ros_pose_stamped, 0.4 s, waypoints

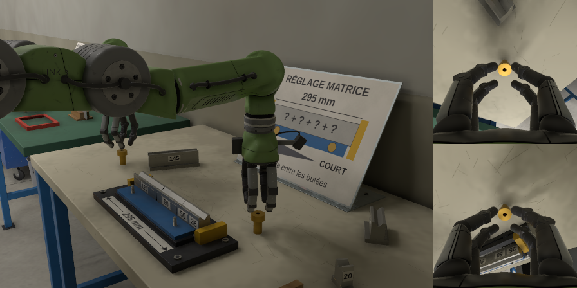R 604 -145 70, 0 0 -100, -50 -87 0, 22, tips 18 -19 147, 18 19 147, -18 18 147, -18 -19 147. L 542 416 69, 0 0 -100, -87 -49 0, 21, tips 19 18 147, 18 -20 146, -18 -20 146, -18 20 146. Base. Camera 80 -773 441, 53 79 -29, 83 -56 -1
right_pose: {position: {x: 0.6038, y: -0.1455, z: 0.0703}, orientation: {x: 0.967, y: -0.256, z: 0.001, w: 0.000}}
right_gripper: {position: 0.0217}
right_thumb: {thumb_x: 0.0181, thumb_y: -0.0190, thumb_z: 0.1467}
right_index: {index_x: 0.0184, index_y: 0.0186, index_z: 0.1468}
right_middle: {middle_x: -0.0184, middle_y: 0.0179, middle_z: 0.1469}
right_ring: {ring_x: -0.0184, ring_y: -0.0194, ring_z: 0.1467}
left_pose: {position: {x: 0.5424, y: 0.4157, z: 0.0692}, orientation: {x: 0.862, y: -0.506, z: -0.001, w: 0.001}}
left_gripper: {position: 0.0215}
left_thumb: {thumb_x: 0.0186, thumb_y: 0.0176, thumb_z: 0.1468}
left_index: {index_x: 0.0184, index_y: -0.0199, index_z: 0.1464}
left_middle: {middle_x: -0.0184, middle_y: -0.0200, middle_z: 0.1464}
left_ring: {ring_x: -0.0184, ring_y: 0.0199, ring_z: 0.1464}
base: {forward: 0.0000, left: 0.0000, turn_left: 0.000}

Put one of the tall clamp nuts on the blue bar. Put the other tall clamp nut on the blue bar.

right_pose: {position: {x: 0.6042, y: -0.1451, z: 0.0426}, orientation: {x: 0.967, y: -0.256, z: 0.002, w: 0.000}}
right_gripper: {position: 0.0081}
right_thumb: {thumb_x: 0.0181, thumb_y: -0.0129, thumb_z: 0.1467}
right_index: {index_x: 0.0184, index_y: 0.0113, index_z: 0.1459}
right_middle: {middle_x: -0.0184, middle_y: 0.0114, middle_z: 0.1459}
right_ring: {ring_x: -0.0184, ring_y: -0.0124, ring_z: 0.1457}
left_pose: {position: {x: 0.5432, y: 0.4159, z: 0.0423}, orientation: {x: 0.862, y: -0.506, z: -0.001, w: 0.000}}
left_gripper: {position: 0.0105}
left_thumb: {thumb_x: 0.0186, thumb_y: 0.0127, thumb_z: 0.1468}
left_index: {index_x: 0.0184, index_y: -0.0140, index_z: 0.1464}
left_middle: {middle_x: -0.0184, middle_y: -0.0141, middle_z: 0.1464}
left_ring: {ring_x: -0.0184, ring_y: 0.0123, ring_z: 0.1464}
base: {forward: -0.0002, left: 0.0001, turn_left: 0.000}
